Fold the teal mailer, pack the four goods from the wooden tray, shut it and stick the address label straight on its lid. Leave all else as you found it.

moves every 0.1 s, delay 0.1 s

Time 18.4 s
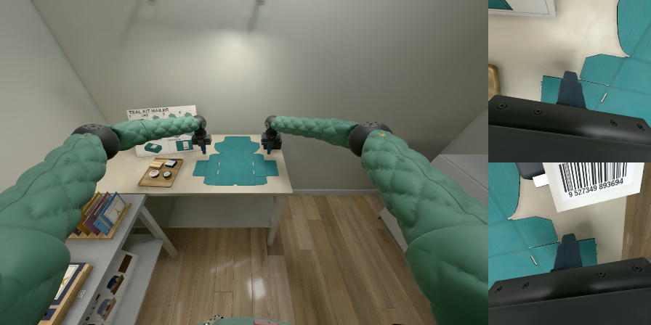C543 R539677462500600499600500500000e599576356 L434677462500600499600500500000e385575351 E500542

R501521501 L500520500e528524505
R501513499 L500513498e525519505
R501509498 L501509499
L500508500
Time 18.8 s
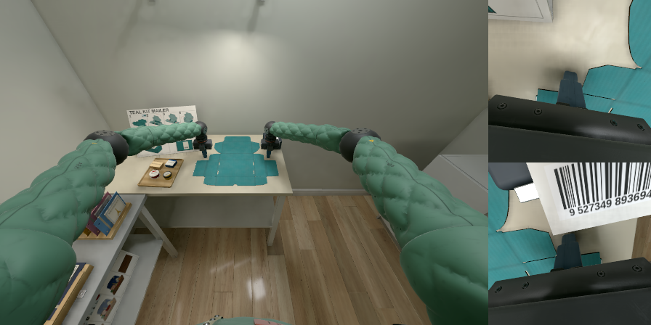C543 R539685464500600500600500500000e594582357 L434685463500600500600500500000e389581352 E500542

hold
L500508499
hold
L500507499
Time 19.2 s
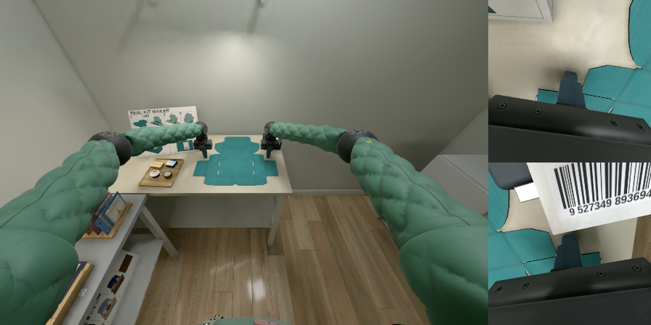C542 R539685465500600500600500500000e592583359 L434685465500600500600500500000e391582354 E500542

R501504498 L500503499
R501500497 L500499498
R502499492 L499498493
R503499486 L498498487
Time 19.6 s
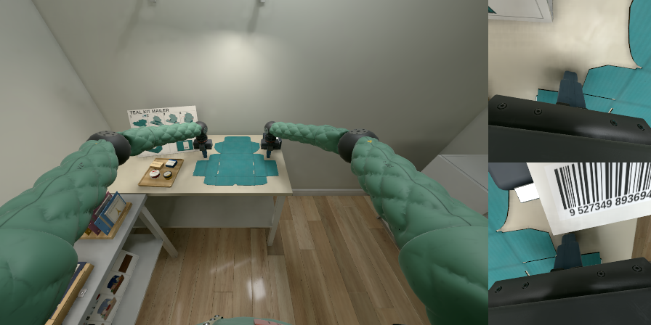C543 R539685464500600500600500500000e593583358 L434685464500600500600500500000e391582353 E500542

R504499480e504502499 L497498481
R504499479e502502499 L497498478
R502499478499500500500 L498498478
R501499478 L499498479
